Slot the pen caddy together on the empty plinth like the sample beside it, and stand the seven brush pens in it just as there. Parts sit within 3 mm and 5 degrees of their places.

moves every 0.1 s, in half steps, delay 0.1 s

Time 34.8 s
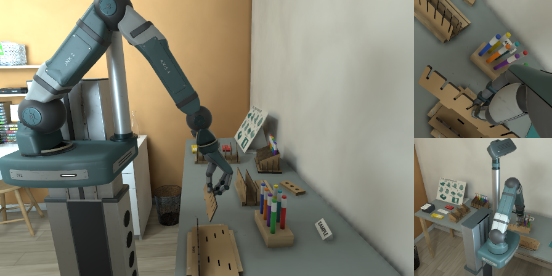C515 R498589432465594498594535505000t515540625i521554626m504555625e437459426

B544500500
B535500500
B525500500
B514500500
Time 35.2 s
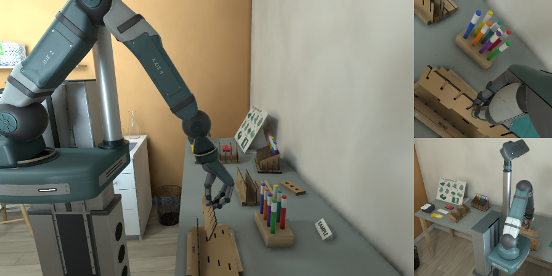C515 R497589416466594498594535505000t515540625i521554626m504555625e436459410

hold
hold
hold
hold
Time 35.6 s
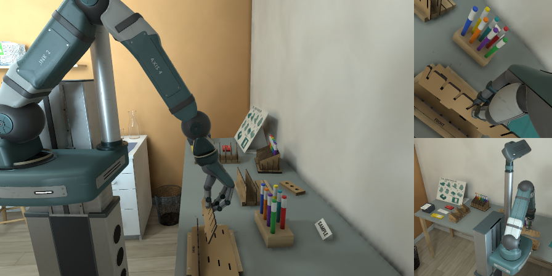C515 R497589416465594498594535505000t515540625i521554626m504555625e436459409

hold
hold
hold
hold
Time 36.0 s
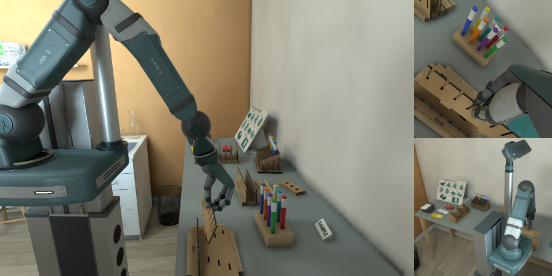C515 R497589416465594498594535505000t515540625i521554626m504555625e436459409

R499528509501502496500
R497560518503504491500
R497584518503504491500
R500592513502504493500
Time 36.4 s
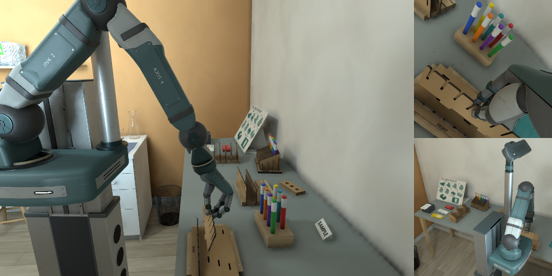C515 R496601418470595500595530504000t515540625i521554626m504555625e442465410

R500578506
R499554503
R498528501
hold
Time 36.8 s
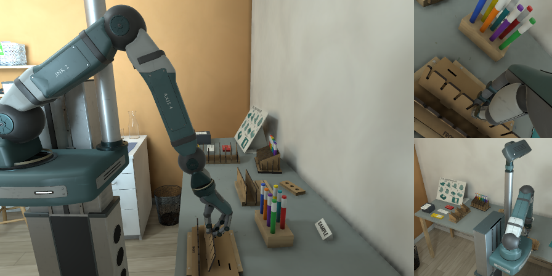C515 R496614419471596501596529503000t515540625i521554626m504555625e449474411

hold
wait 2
R503502501500502500500
R504504501
R506506500
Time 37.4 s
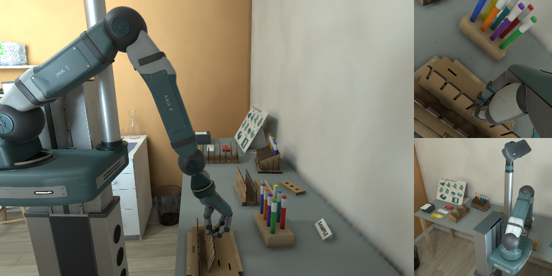C515 R497614419471596502596529502000t515540625i521554626m504555625e450474411

R506504500
R506504500
R506504500
hold
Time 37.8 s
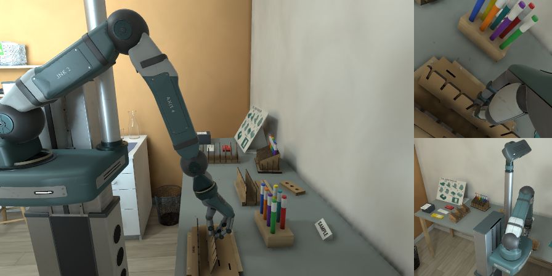C515 R498615419471596502596529502000t515540625i521554626m504555625e451476411

hold
hold
R489496499501500483500
R481496500503500468500
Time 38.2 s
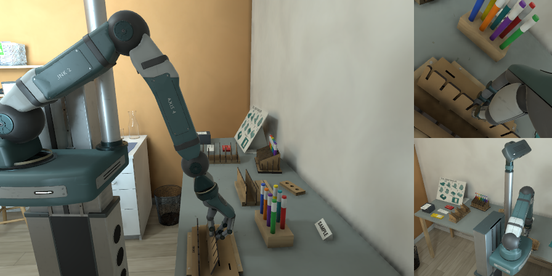C515 R499615419473596502596527502000t515540625i521554626m504555625e450475411

R477496499503500468500
R481498500502498472500
R485502498502498479500
R487504500501500483500
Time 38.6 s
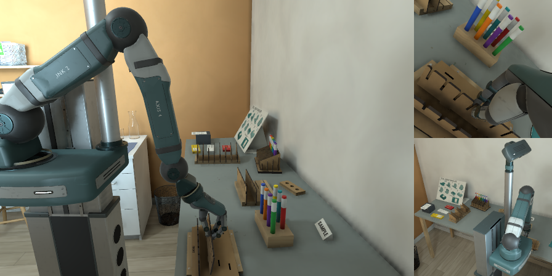C515 R495615419495600503600504503000t515540625i521554626m504555625e450475411

R489504499500500487500
R490504501500500492500
R494504500500500494500
R496504499501500496500
